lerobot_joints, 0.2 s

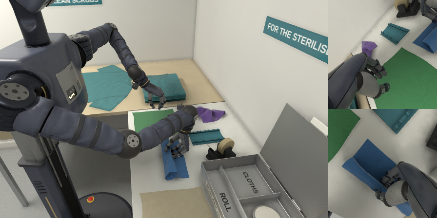R joints 55 -8 -66 49 54 -97 35, 463 60 892, -74 -21 -64, 62 18 -77, 7, tips 15 34 124, 21 55 126, 4 56 126, -13 58 121, -27 51 110. L joints 87 86 -125 135 21 -49 78, 385 317 963, 0 0 -100, -100 2 0, 17, tips 15 -31 124, 21 -62 125, 4 -63 125, -13 -63 121, -27 -65 109. Torso joints 812. Base. Camera 496 -663 1611, -6 83 -56, 100 6 -1
{"right_j1.pos": 55.1, "right_j2.pos": -7.9, "right_j3.pos": -66.3, "right_j4.pos": 48.8, "right_j5.pos": 53.6, "right_j6.pos": -96.8, "right_j7.pos": 34.8, "right_grip.pos": 7, "right_thumb_x.pos": 15.3, "right_thumb_y.pos": 33.7, "right_thumb_z.pos": 124.1, "right_index_x.pos": 20.6, "right_index_y.pos": 55.1, "right_index_z.pos": 125.6, "right_middle_x.pos": 4.3, "right_middle_y.pos": 56.1, "right_middle_z.pos": 125.5, "right_ring_x.pos": -12.9, "right_ring_y.pos": 58.2, "right_ring_z.pos": 121.0, "right_little_x.pos": -27.5, "right_little_y.pos": 50.8, "right_little_z.pos": 109.6, "left_j1.pos": 87.4, "left_j2.pos": 85.6, "left_j3.pos": -124.8, "left_j4.pos": 135.0, "left_j5.pos": 20.8, "left_j6.pos": -49.2, "left_j7.pos": 77.7, "left_grip.pos": 17, "left_thumb_x.pos": 14.9, "left_thumb_y.pos": -30.7, "left_thumb_z.pos": 124.3, "left_index_x.pos": 21.1, "left_index_y.pos": -62.4, "left_index_z.pos": 125.1, "left_middle_x.pos": 3.9, "left_middle_y.pos": -62.5, "left_middle_z.pos": 125.1, "left_ring_x.pos": -12.8, "left_ring_y.pos": -62.8, "left_ring_z.pos": 121.3, "left_little_x.pos": -27.3, "left_little_y.pos": -65.2, "left_little_z.pos": 109.3, "t1.pos": 812.4, "forward.pos": 0.0, "left.pos": 0.0, "turn_left.pos": 0.0}

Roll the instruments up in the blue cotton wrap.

{"right_j1.pos": 56.0, "right_j2.pos": -7.4, "right_j3.pos": -68.6, "right_j4.pos": 48.8, "right_j5.pos": 55.2, "right_j6.pos": -94.5, "right_j7.pos": 35.3, "right_grip.pos": 0, "right_thumb_x.pos": 16.0, "right_thumb_y.pos": 45.7, "right_thumb_z.pos": 119.8, "right_index_x.pos": 20.1, "right_index_y.pos": 46.2, "right_index_z.pos": 122.5, "right_middle_x.pos": 4.5, "right_middle_y.pos": 51.3, "right_middle_z.pos": 123.4, "right_ring_x.pos": -12.8, "right_ring_y.pos": 57.8, "right_ring_z.pos": 120.9, "right_little_x.pos": -27.3, "right_little_y.pos": 50.5, "right_little_z.pos": 109.5, "left_j1.pos": 87.3, "left_j2.pos": 85.5, "left_j3.pos": -124.9, "left_j4.pos": 135.0, "left_j5.pos": 20.6, "left_j6.pos": -49.2, "left_j7.pos": 77.8, "left_grip.pos": 17, "left_thumb_x.pos": 15.3, "left_thumb_y.pos": -31.5, "left_thumb_z.pos": 124.0, "left_index_x.pos": 21.0, "left_index_y.pos": -62.6, "left_index_z.pos": 124.8, "left_middle_x.pos": 4.0, "left_middle_y.pos": -61.9, "left_middle_z.pos": 125.3, "left_ring_x.pos": -12.8, "left_ring_y.pos": -62.9, "left_ring_z.pos": 121.3, "left_little_x.pos": -27.6, "left_little_y.pos": -64.7, "left_little_z.pos": 109.4, "t1.pos": 813.0, "forward.pos": 0.1, "left.pos": 0.0, "turn_left.pos": 0.0}
